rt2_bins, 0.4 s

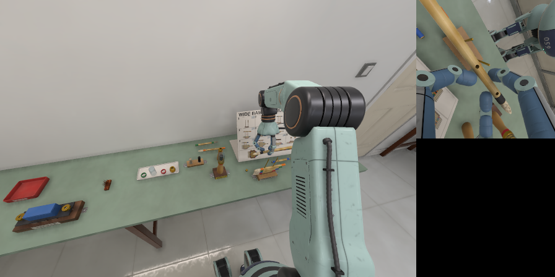R 421 -190 180, -47 -1 -88, -43 88 22, 20, tips 0 -21 132, 11 6 148, -18 11 132. Base. Camera 54 192 698, 70 -16 -70, -22 -98 0

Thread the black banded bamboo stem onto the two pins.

0 112 112 116 129 124 126 245 128 128 128 128 128 128 128 128 128 128 128 128
